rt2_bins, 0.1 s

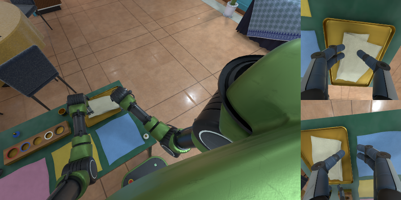R 548 -97 99, 1 0 -100, -100 2 -1, 28, tips 0 -23 145, 12 22 147, -12 22 146. L 648 102 79, 0 0 -100, 100 -1 0, 29, tips 0 23 146, 12 -22 147, -12 -22 146. Base. Head -32 60. Camera 91 -36 902, 42 -27 -87, -53 -85 0

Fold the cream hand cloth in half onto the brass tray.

0 127 128 128 128 128 128 198 128 128 128 128 128 128 128 128 128 137 127 127 128 128 128 196 128 128 128 128 128 128 128 128 128 128 128 128 128 128
